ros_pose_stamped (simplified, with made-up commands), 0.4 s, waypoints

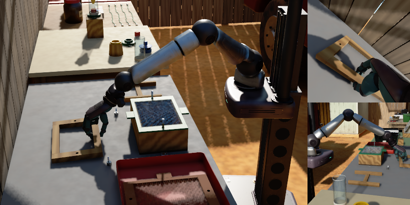R 685 341 21, 3 0 -100, 97 23 3, 20, tips 16 30 124, 23 65 125, 7 65 125, -10 40 64, -21 39 58. Base. Camera 399 1802 870, 4 -90 -44, -100 -4 0
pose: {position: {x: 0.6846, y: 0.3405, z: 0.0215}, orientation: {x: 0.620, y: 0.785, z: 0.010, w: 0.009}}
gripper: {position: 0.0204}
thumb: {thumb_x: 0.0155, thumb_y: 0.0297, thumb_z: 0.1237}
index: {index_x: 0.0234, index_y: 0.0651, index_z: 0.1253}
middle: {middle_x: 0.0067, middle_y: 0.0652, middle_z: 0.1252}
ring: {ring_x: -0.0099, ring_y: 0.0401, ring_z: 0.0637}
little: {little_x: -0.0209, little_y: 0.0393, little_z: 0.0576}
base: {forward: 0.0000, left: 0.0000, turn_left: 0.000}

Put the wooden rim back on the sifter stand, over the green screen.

pose: {position: {x: 0.6842, y: 0.3406, z: 0.0345}, orientation: {x: 0.620, y: 0.784, z: 0.034, w: 0.026}}
gripper: {position: 0.0054}
thumb: {thumb_x: 0.0184, thumb_y: 0.0580, thumb_z: 0.1130}
index: {index_x: 0.0215, index_y: 0.0487, index_z: 0.1199}
middle: {middle_x: 0.0055, middle_y: 0.0493, middle_z: 0.1183}
ring: {ring_x: -0.0098, ring_y: 0.0400, ring_z: 0.0590}
little: {little_x: -0.0204, little_y: 0.0393, little_z: 0.0548}
